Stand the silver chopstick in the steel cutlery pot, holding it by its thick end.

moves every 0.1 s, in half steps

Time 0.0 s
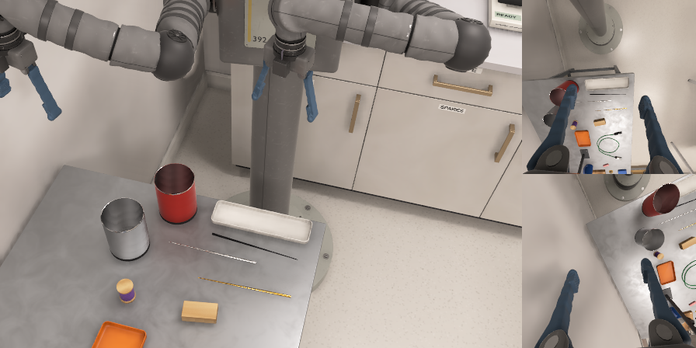C551 R382726473500600500589500454124e459693477 L519735486500600500589500454124e601677472

L500500500500500500460
L496506493500496500460
L490518481500490500460
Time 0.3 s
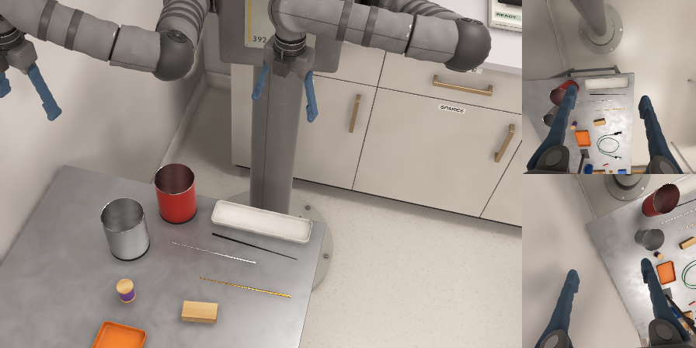C551 R382726473500600500589500454124e459693477 L519735486500600500589500454124e601677472

L479534464500480500500
L468552447500470500460
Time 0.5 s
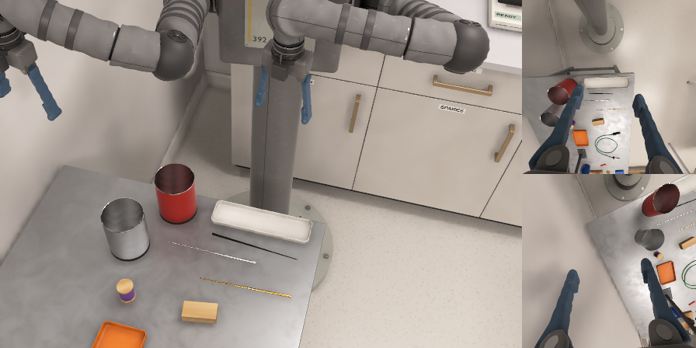C551 R382726473500600500589500454124e459693477 L518736484500600500590500456100e600678471

L458568432500458500469
L451580418500450500500
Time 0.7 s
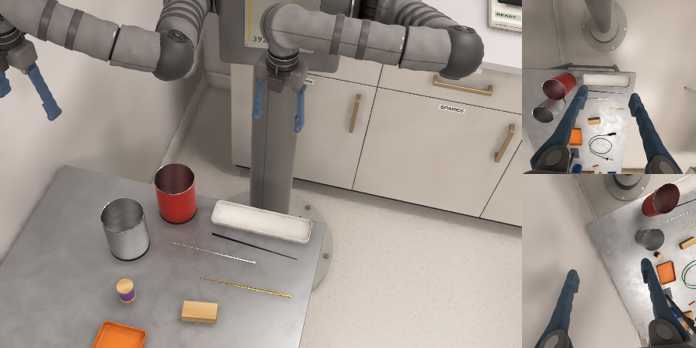C551 R382726473500600500589500454124e459693477 L515741479500600501594500466084e598681470

L447590413498442501500
L445596409498440501500
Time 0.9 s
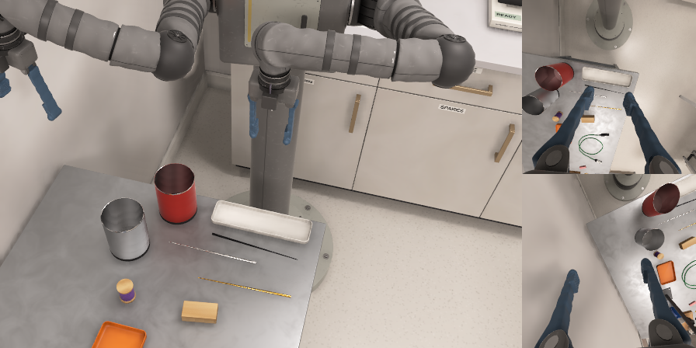C551 R382726473500600500589500454124e459693477 L511748472500600501598500480055e594685468

L446600411498436501500
L446602411498432501500
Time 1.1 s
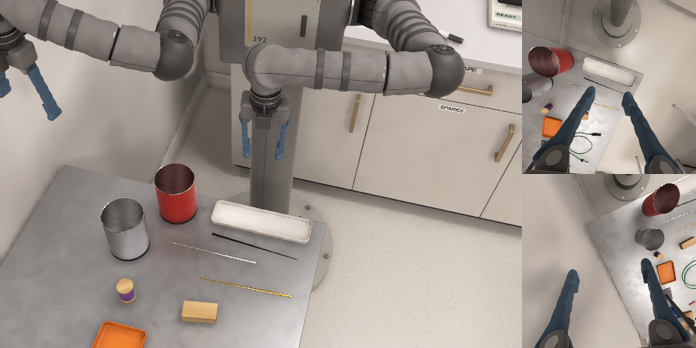C551 R382726473500600500589500454124e459693477 L507755465500600501600500497055e590690466

L448606414497428499500e446582480
L451608418497426499500
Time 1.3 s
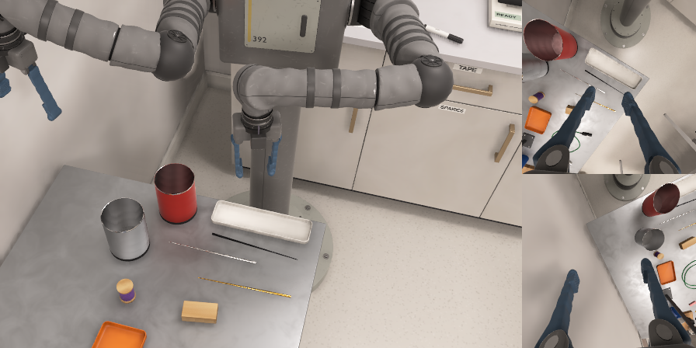C551 R382726473500600500589500454124e459693477 L504761460500600501599499511055e586696464

L454612423497422499500
L456614426497418502500
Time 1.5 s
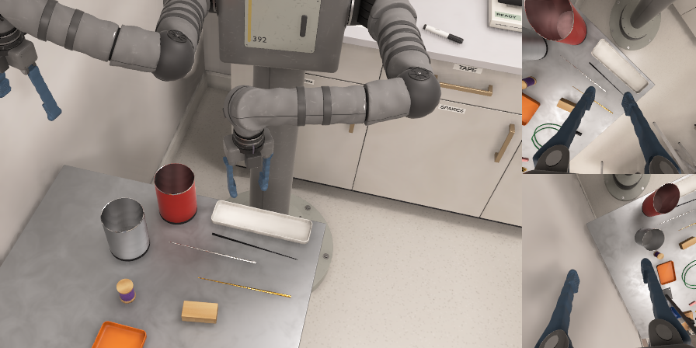C551 R382726473500600500589500454124e459693477 L499772453501600501594499535055e581702463

L462614434497416502500
L464612442497416502500
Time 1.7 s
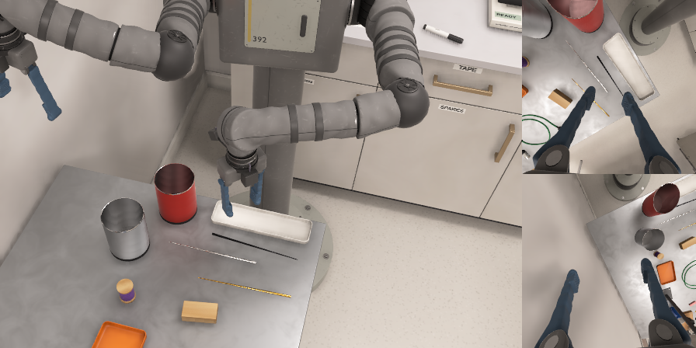C551 R382726473500600500589500454124e459693477 L496781447501600501584499555055e577709463

L471608452498414501500
L476606460498414501500
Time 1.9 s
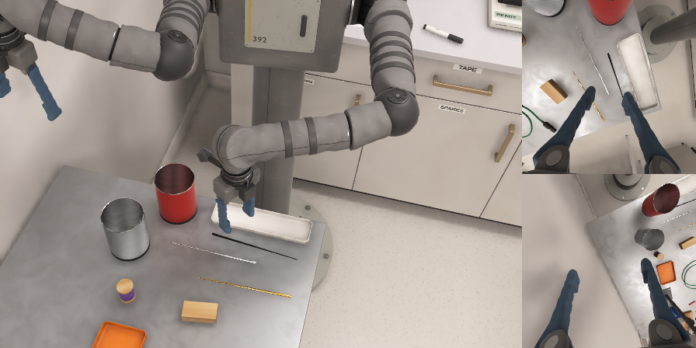C551 R382726473500600500589500454124e459693477 L493789443500600501569499572055e574715463

L483596470498420501500
L489584479497428499500e481572510
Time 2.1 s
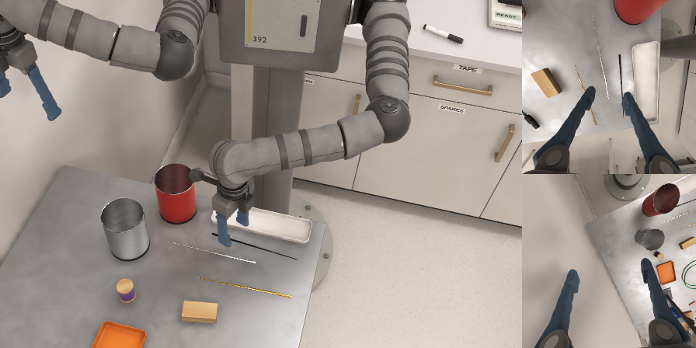C551 R382726473500600500589500454124e459693477 L492797440500600501552499586055e571721464

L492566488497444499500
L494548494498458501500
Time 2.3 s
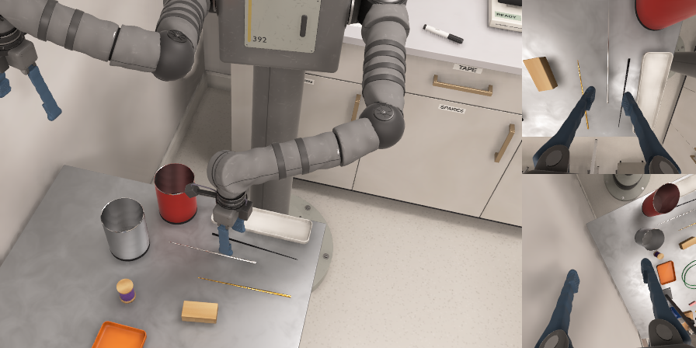C551 R382726473500600500589500454124e459693477 L491803439501600501536499593055e569726464

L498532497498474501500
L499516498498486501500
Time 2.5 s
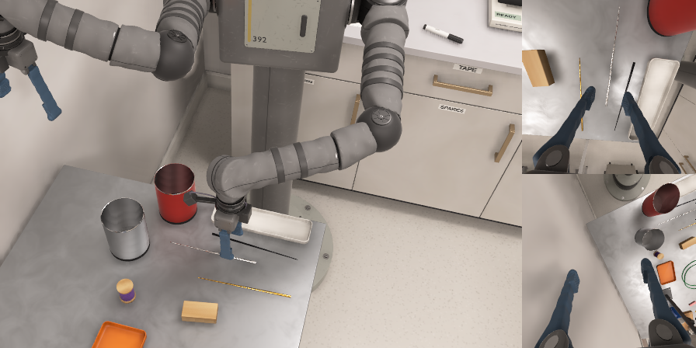C551 R382726473500600500589500454124e459693477 L491805439500600501529499596055e569729465

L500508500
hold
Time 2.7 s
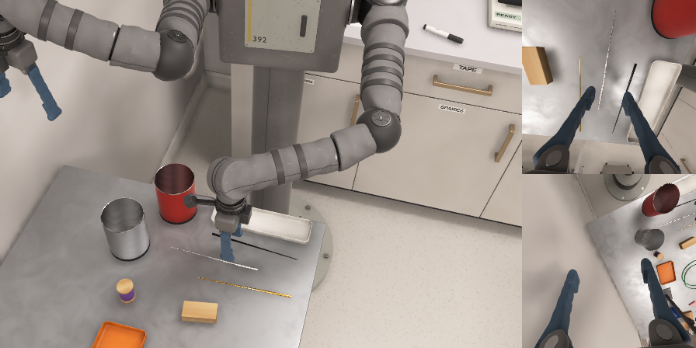C551 R382726473500600500589500454124e459693477 L491807439500600500525500597055e569730465

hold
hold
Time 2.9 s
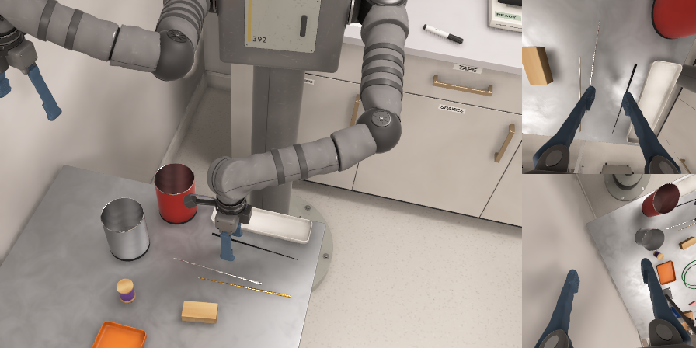C551 R382726473500600500589500454124e459693477 L491807439500600500525500597055e569730465

hold
L510504460500502500487
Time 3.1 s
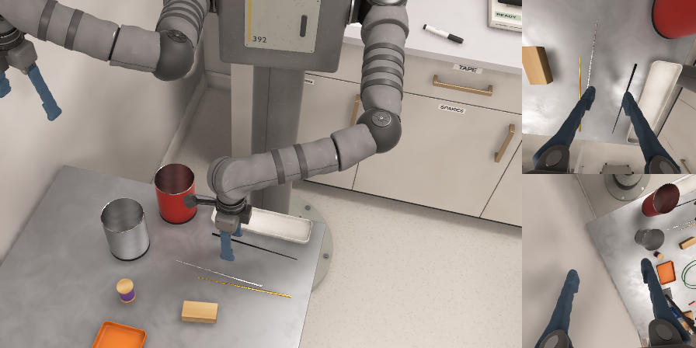C551 R382726473500600500589500454124e459693477 L491807439500600500525500597055e569730465

L520508425500506500500
L525520410500508500500
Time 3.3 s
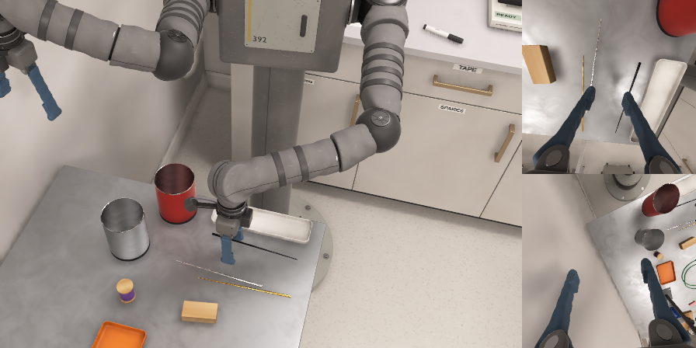C551 R382726473500600500589500454124e459693477 L491807437500600500526500597055e568730465

L522528424500510500500
L513526451
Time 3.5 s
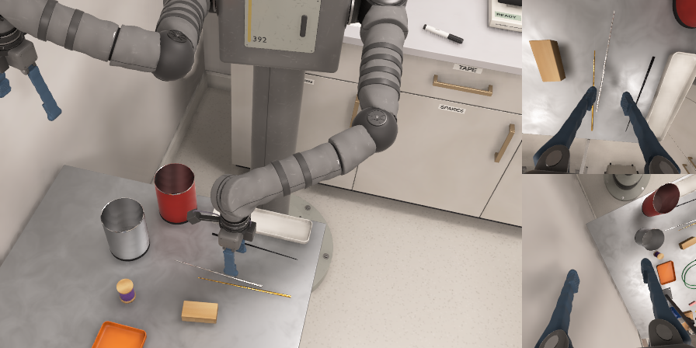C551 R382726473500600500589500454124e459693477 L494809428500600501528499596042e567730465

hold
hold
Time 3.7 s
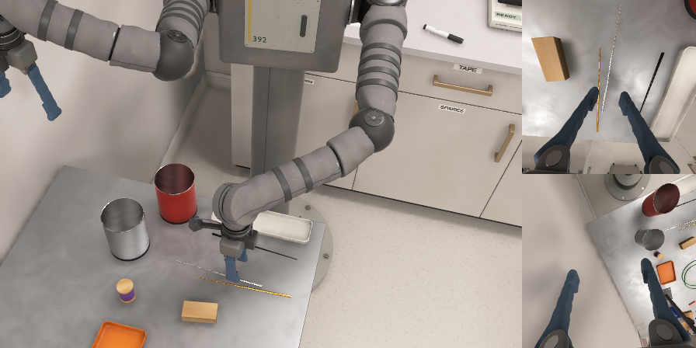C551 R382726473500600500589500454124e459693477 L494811425500600501530499595042e565730466

hold
hold
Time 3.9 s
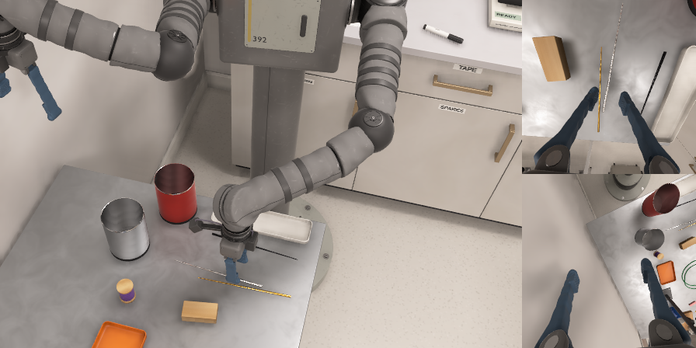C551 R382726473500600500589500454124e459693477 L494811425500600500530500595042e565731466

hold
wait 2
L501506497500500500460
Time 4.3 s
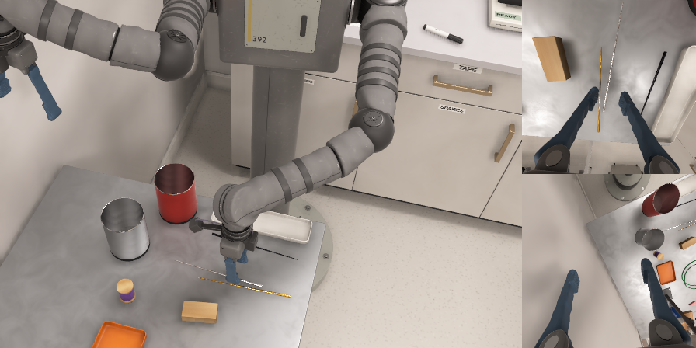C551 R382726473500600500589500454124e459693477 L494811425500600500530500595042e565731466

L499512496500500500460
L499522496500500500460
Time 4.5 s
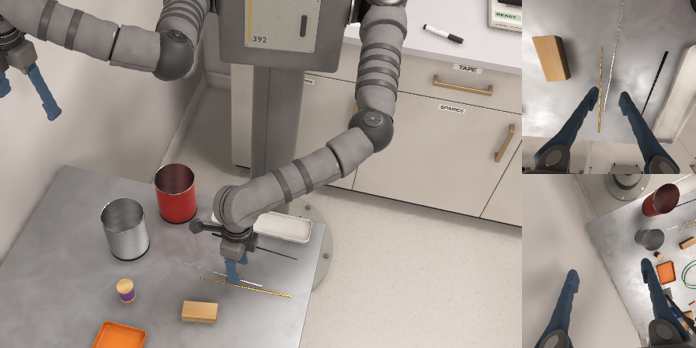C551 R382726473500600500589500454124e459693477 L495812424500600500530500595042e565731466

L499526496
L499530496500500500460
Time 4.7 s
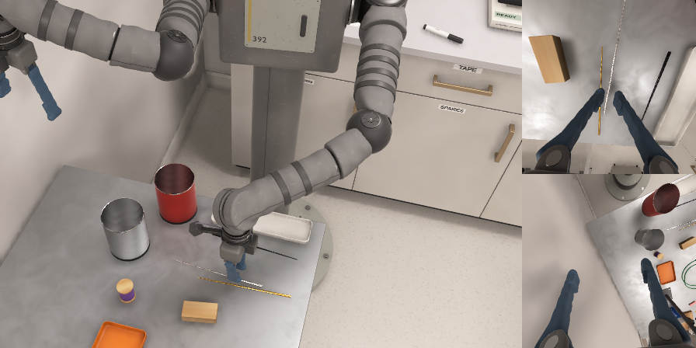C551 R382726473500600500589500454124e459693477 L494814424500600500530500595005e564732466

L499528496
L499524498
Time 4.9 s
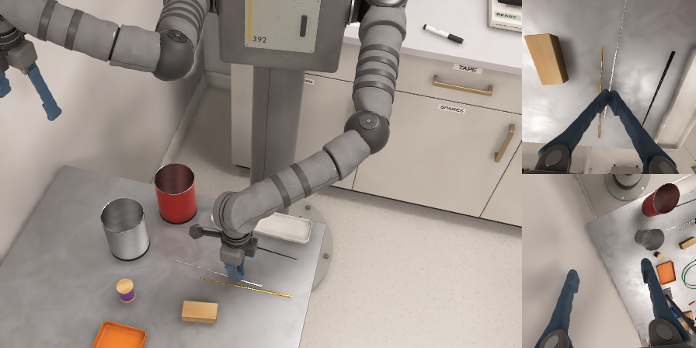C551 R382726473500600500589500454124e459693477 L494816424500600500530500595000e564733467

L499522498
L500522500
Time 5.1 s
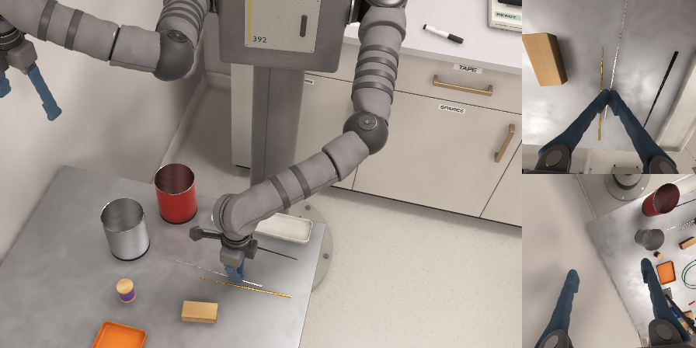C551 R382726473500600500589500454124e459693477 L494817423500600500530500595000e563734467

L500524500
L500518500
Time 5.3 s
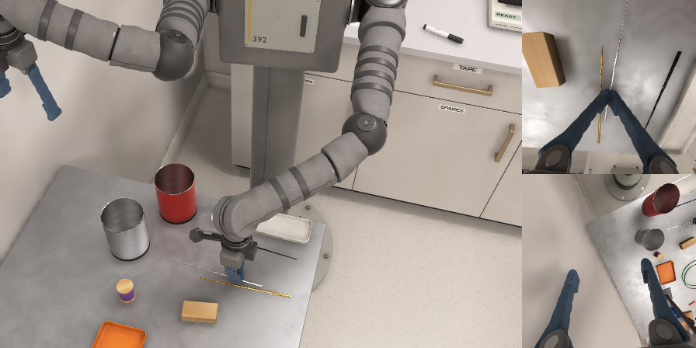C551 R382726473500600500589500454124e459693477 L494820424500600500530500595000e563735467

hold
hold
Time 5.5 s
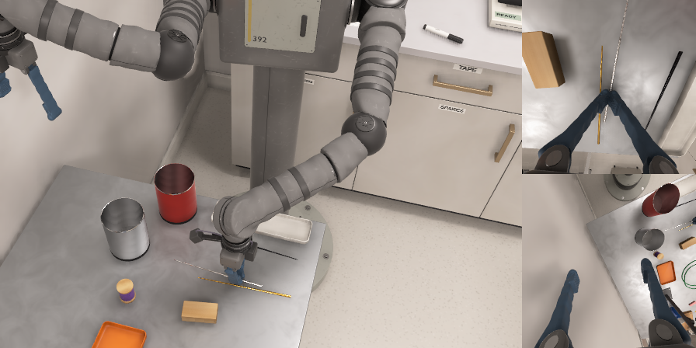C551 R382726473500600500589500454124e459693477 L494820424500600500530500595000e563736467

hold
L513506498
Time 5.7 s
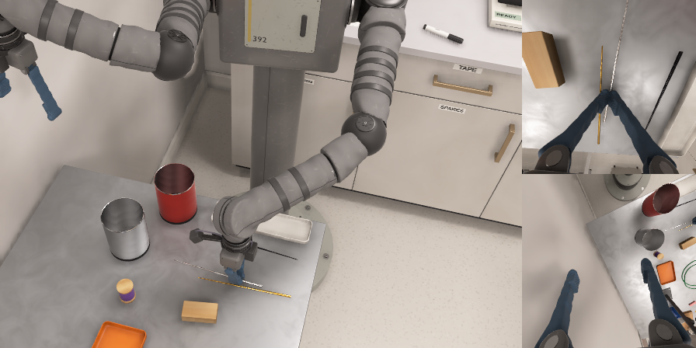C551 R382726473500600500589500454124e459693477 L494820424500600500530500595000e562736467

L528506499498498501500
L554506495500496500500
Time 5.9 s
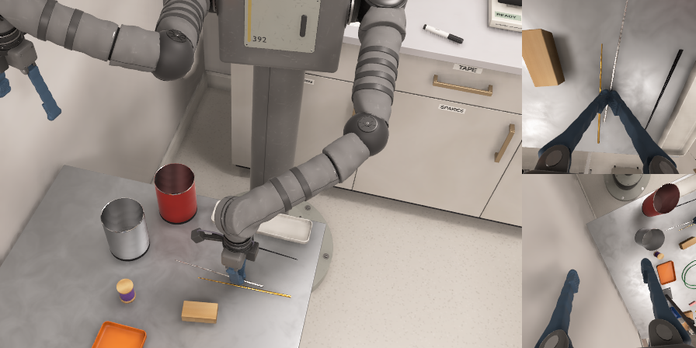C551 R382726473500600500589500454124e459693477 L496820424500600500530500595000e564736467

L579506493500494500500
L600506492503494501500e597508494
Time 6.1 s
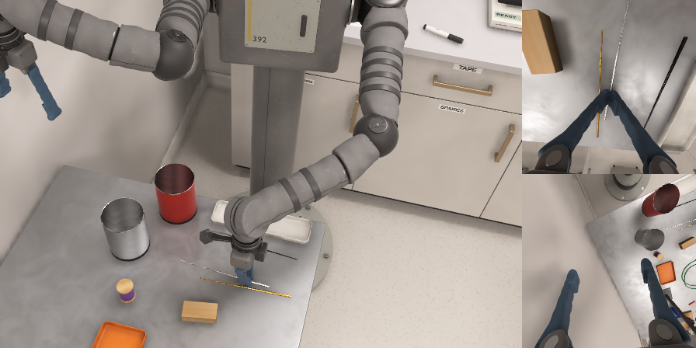C551 R382726473500600500589500454124e459693477 L502820423500600499529501596000e569735466

L612506491503492501500
L610506492
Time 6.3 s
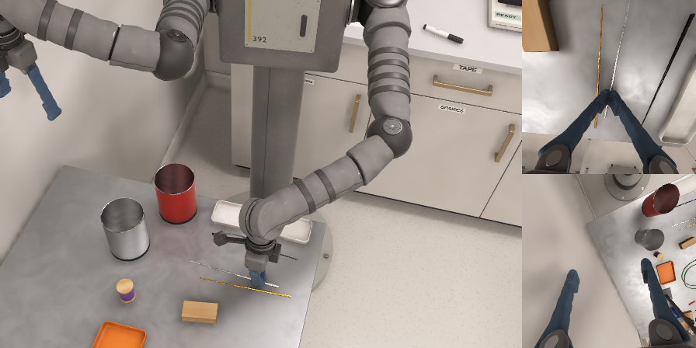C551 R382726473500600500589500454124e459693477 L508820422500600500527500596000e577736466

L605508493500494500500
L583508496500494500500
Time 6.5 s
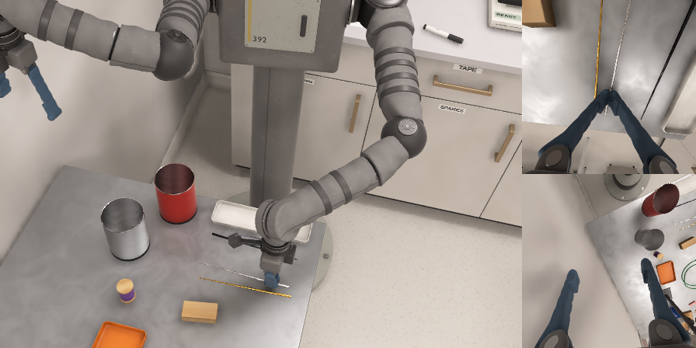C551 R382726473500600500589500454124e459693477 L517820421499600499525501597000e584736466

L563508497502496499517
L539508498
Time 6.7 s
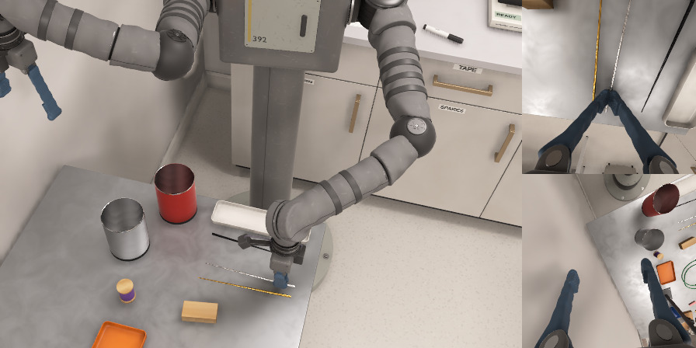C551 R382726473500600500589500454124e459693477 L522820421499600499524501597000e589735466

L523508499502498499500
hold
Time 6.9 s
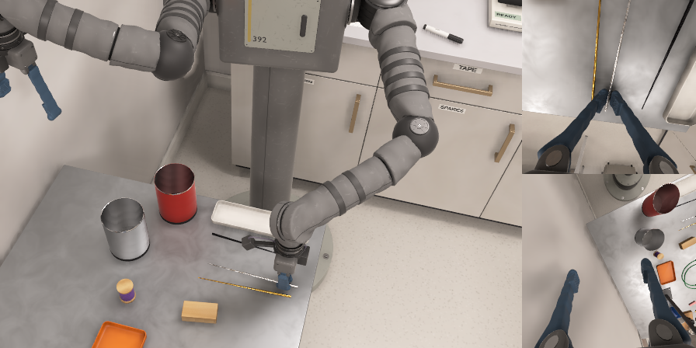C551 R382726473500600500589500454124e459693477 L523820421499600500524500597014e591735467

hold
hold
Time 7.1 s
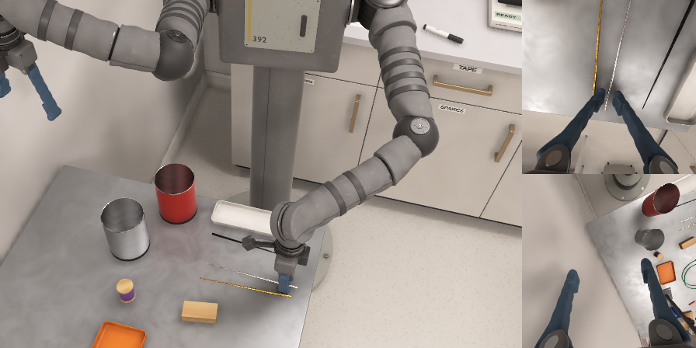C551 R382726473500600500589500454124e459693477 L524820421500600500524500597016e591735467

hold
hold
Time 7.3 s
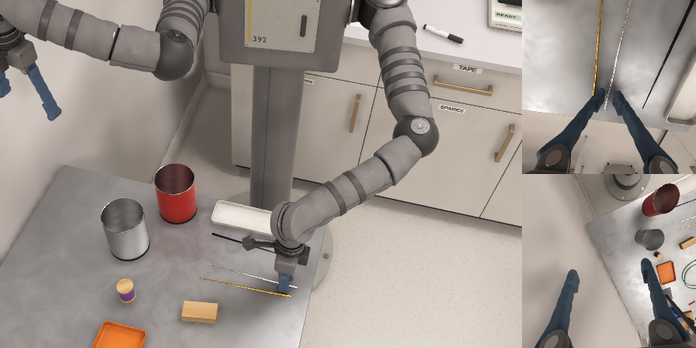C551 R382726473500600500589500454124e459693477 L524820421499600500524500597016e591735467

L504494502
L502482503
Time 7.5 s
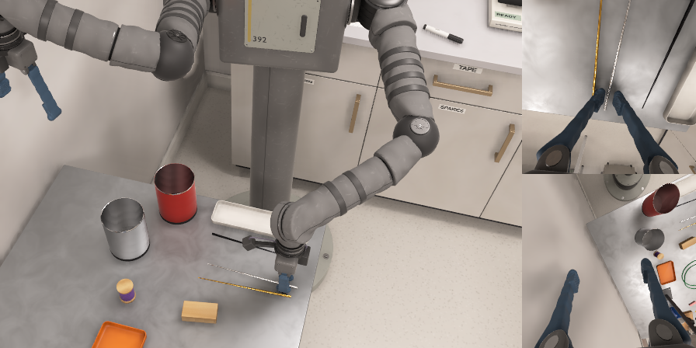C551 R382726473500600500589500454124e459693477 L524820421500600500523500597017e591735467

L495472503
L482466502500502500483
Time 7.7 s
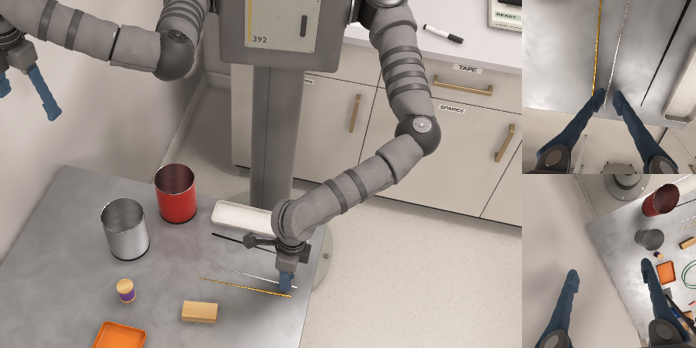C551 R382726473500600500589500454124e459693477 L524818421500600500523500597017e592734466

L466478506500504500500
L455494508500506500500
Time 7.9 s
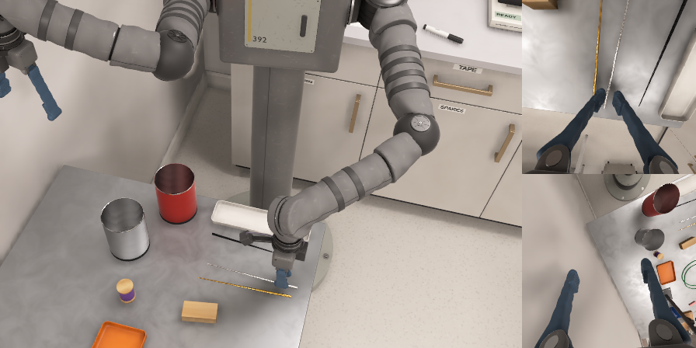C551 R382726473500600500589500454124e459693477 L522816421500600500524500597016e591733466

L459510507
L472520504500504500500
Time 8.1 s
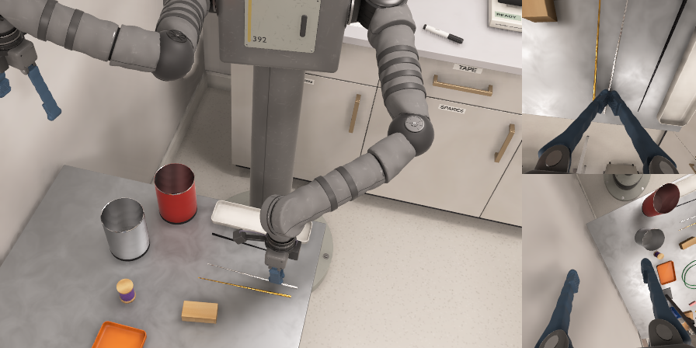C551 R382726473500600500589500454124e459693477 L518816422500600500526500597000e588733466

L485528503
L493528500
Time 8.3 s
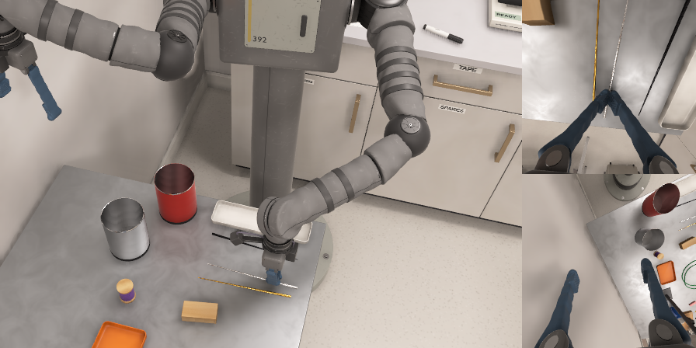C551 R382726473500600500589500454124e459693477 L517819422500600500526500596000e586734466

L496522501
hold
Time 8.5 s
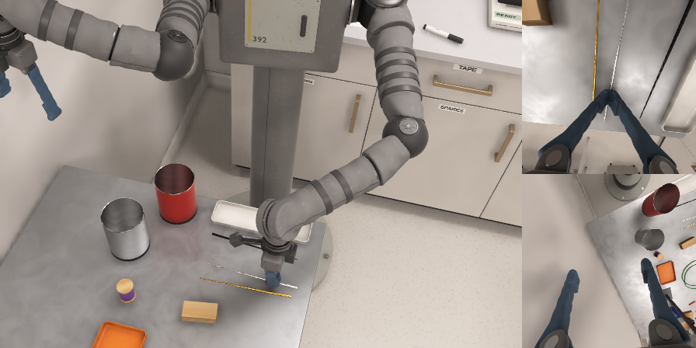C551 R382726473500600500589500454124e459693477 L516820422500600500527500596000e585735466

hold
hold
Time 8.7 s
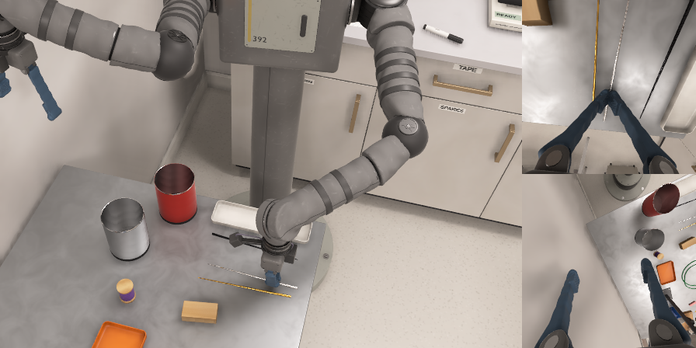C551 R382726473500600500589500454124e459693477 L516820422500600500527500596000e585735466

L511506498500502500500
L522506493
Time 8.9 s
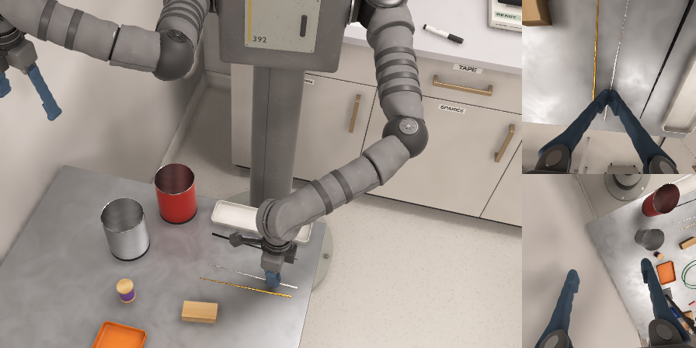C551 R382726473500600500589500454124e459693477 L517820422500600500527500596000e585735466

L544506488500502500500
L564506482
